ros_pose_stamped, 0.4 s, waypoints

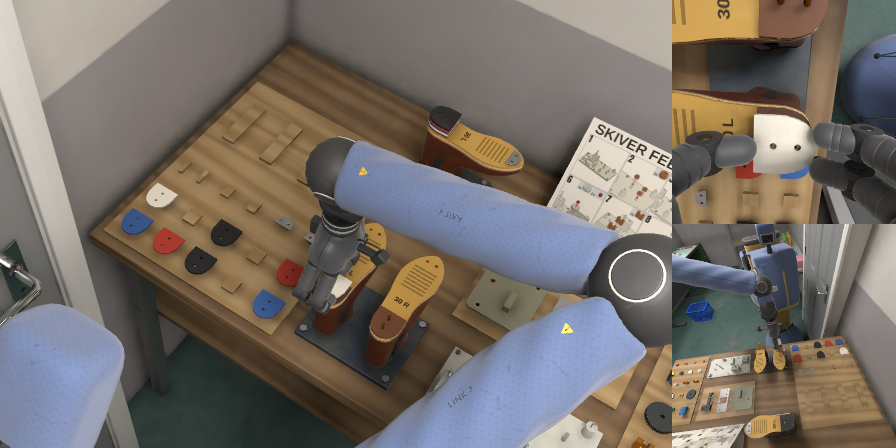R 590 -201 165, 0 0 -100, -96 29 0, 41, tips 0 -33 159, 15 31 160, -15 31 161. Base. Camera -167 -329 1384, 58 10 -81, 28 -96 8
pose: {position: {x: 0.5903, y: -0.2011, z: 0.1649}, orientation: {x: 0.597, y: -0.802, z: 0.001, w: 0.001}}
gripper: {position: 0.0412}
thumb: {thumb_x: 0.0000, thumb_y: -0.0327, thumb_z: 0.1592}
index: {index_x: 0.0152, index_y: 0.0308, index_z: 0.1603}
middle: {middle_x: -0.0152, middle_y: 0.0312, middle_z: 0.1605}
base: {forward: 0.0000, left: 0.0000, turn_left: 0.000}

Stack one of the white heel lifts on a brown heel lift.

pose: {position: {x: 0.5899, y: -0.2007, z: 0.1546}, orientation: {x: 0.597, y: -0.802, z: 0.001, w: 0.001}}
gripper: {position: 0.0264}
thumb: {thumb_x: 0.0000, thumb_y: -0.0239, thumb_z: 0.1553}
index: {index_x: 0.0152, index_y: 0.0238, index_z: 0.1574}
middle: {middle_x: -0.0152, middle_y: 0.0242, middle_z: 0.1576}
